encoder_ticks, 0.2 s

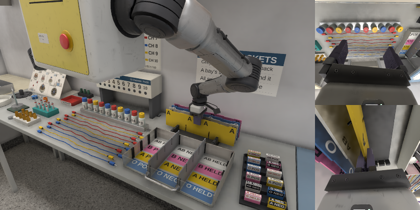R joints 57 22 -97 73 64 -64 -34, 511 -118 86, 0 0 -100, -100 -5 0, 4. L joints 10 56 -14 122 61 -102 32, 393 369 310, 6 -6 -100, -6 -100 5, 94. Torso joints 605. Base. Camera -354 -528 609, 72 56 -41, 61 -79 -1
2694,2302,947,2878,2773,1322,1660,4,2166,2681,1894,3440,2742,888,2413,94,605,0,0,2048

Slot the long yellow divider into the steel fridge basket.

2707,2314,952,2908,2775,1304,1672,0,2167,2680,1893,3440,2742,888,2413,94,605,0,0,2048
